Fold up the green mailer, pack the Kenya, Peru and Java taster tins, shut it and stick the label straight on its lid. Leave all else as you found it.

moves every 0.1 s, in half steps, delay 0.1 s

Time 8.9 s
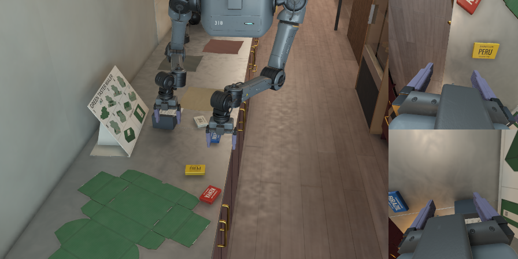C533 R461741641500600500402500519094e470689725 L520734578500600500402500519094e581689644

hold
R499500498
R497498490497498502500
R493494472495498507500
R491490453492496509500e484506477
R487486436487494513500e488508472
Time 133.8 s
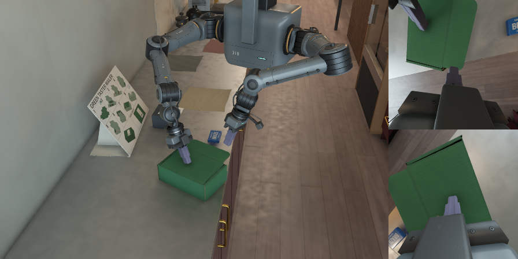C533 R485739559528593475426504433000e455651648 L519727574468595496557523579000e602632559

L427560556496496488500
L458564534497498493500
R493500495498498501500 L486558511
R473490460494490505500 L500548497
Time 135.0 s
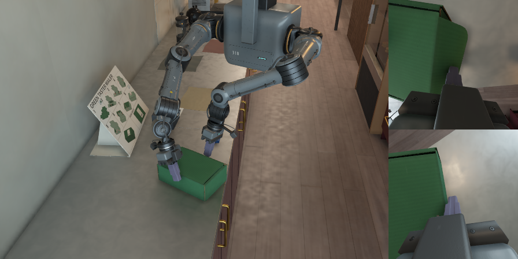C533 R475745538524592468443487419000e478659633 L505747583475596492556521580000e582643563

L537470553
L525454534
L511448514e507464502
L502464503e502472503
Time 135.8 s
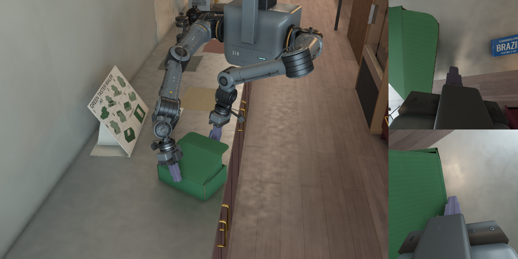C533 R475745539523592468443486419000e477659633 L513736593475597492557521580000e585636563

hold
R502502503 L497486490509502493500
R506502508 L491474479518502488500
R506500508500502500500 L485480471
R506498511 L482496474503500498500
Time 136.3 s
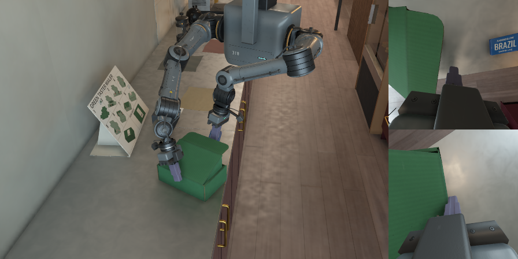C533 R476745539523592468443486419000e475658634 L512733591480598499558513580000e587634562

L480506475500500500500
L479512471497500502500
L476512463494500505500
L474512462493500503500e488502504
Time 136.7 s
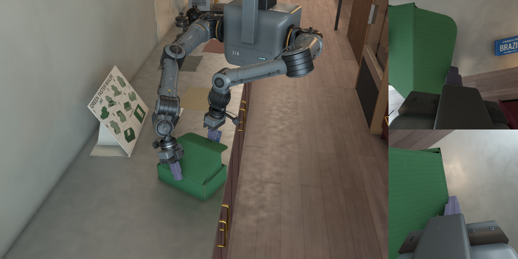C533 R476745540522592467442485420000e472657635 L507734585480598500559512580000e585636563

L474514462493498503500e488502504
L474514462494498505500e490508503
L476514463494500505500
L477512465494500505500
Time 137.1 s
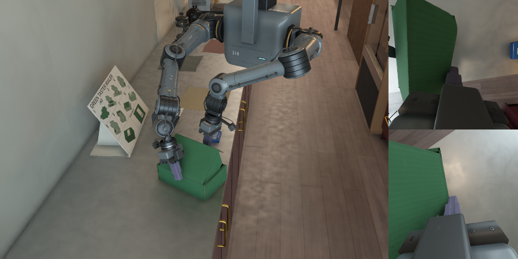C533 R476745541522592467442485420000e472657635 L502737577477597496558517580000e582637564

L477512465494498505500
L478514466491498505500
L485518478485500510500
L493524491480500516500
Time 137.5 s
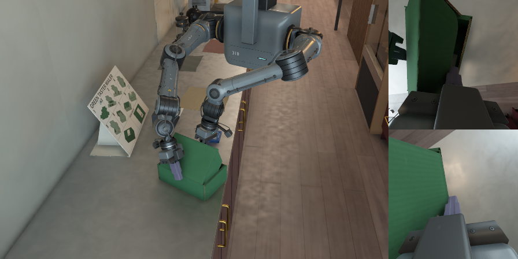C533 R475745540522592467442485420000e472657635 L497739570473596489557525578000e581639564

R508502504 L500528500480500516500
L504522505483500514500e503508498
L504514505491500507500
hold
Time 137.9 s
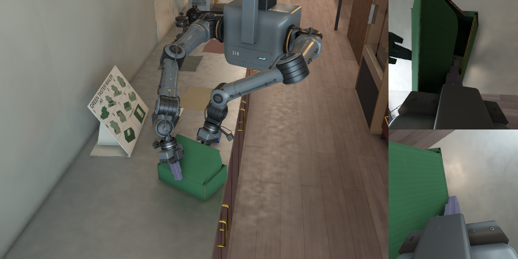C533 R476745541522592467442486420000e472657635 L497744570463590476553542573000e582641563

hold
hold
R496492498
R488480497500502500500
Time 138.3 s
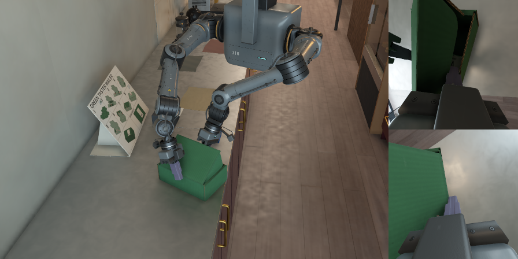C533 R476745541523592467442486420000e472657635 L497744570463590475553542573000e582641563

R482456507
R482438522502502499500e452448526
R489446534506510495500
R501466540511518488500 L498500501
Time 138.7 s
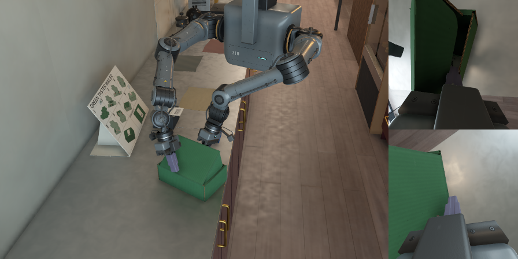C533 R472734545522592468438488422000e464648640 L497744570463590475553542573000e582642563

R505476542514522486500
R504476543513522487500
R504478556511516491500
R504484566509512493500
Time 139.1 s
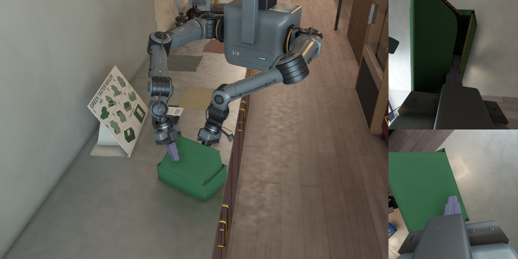C533 R474728555526593473426501432000e455645647 L497744570463590475553542573000e582642563

R506502549
R510518525
R512522511
R510524510
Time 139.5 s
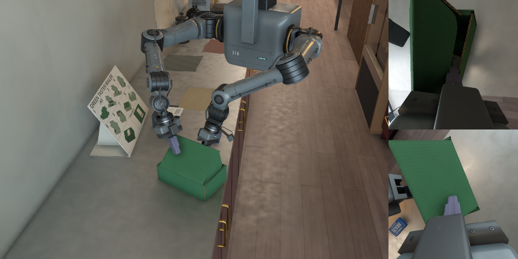C533 R475729562527593473424503435000e449646653 L497744570463590475553542573000e582642563

R512530511
R513536513 L501496502497500502500
R513540513 L509482508486502511500
R509538508 L518468519478502517500
